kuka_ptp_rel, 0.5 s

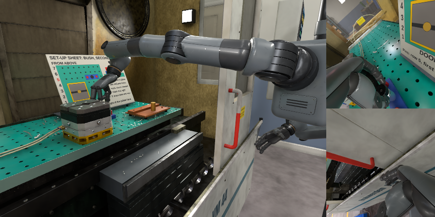R joints -46 26 -7 117 -88 68 -169, 214 -80 840, -37 92 -8, 78 27 -56, 96, tips 17 -13 122, 29 106 123, 6 107 125, -18 107 121. L joints 89 62 -98 31 -103 90 -88, 640 561 1027, 0 0 -100, 27 -96 0, 24, tips 17 -26 123, 25 -66 124, 6 -67 124, -13 -40 66. Torso joints 648. Base. Camera -202 789 1216, 81 -53 -25, -55 -83 -1

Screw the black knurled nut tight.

R: PTP_REL {A1 -0.05, A2 0.00, A3 -0.02, A4 0.06, A5 -0.04, A6 -0.03, A7 0.00}
L: PTP_REL {A1 0.96, A2 13.33, A3 0.59, A4 20.59, A5 -1.61, A6 -12.80, A7 -12.70}
L: GRIP(4.9)
L: SET_thumb({thumb_x 0.7, thumb_y -9.6, thumb_z -2.9})
L: SET_index({index_x -1.2, index_y 5.8, index_z -1.4})
L: SET_middle({middle_x 0.0, middle_y 5.8, middle_z -1.4})
L: SET_ring({ring_x 0.0, ring_y -0.1, ring_z -4.2})
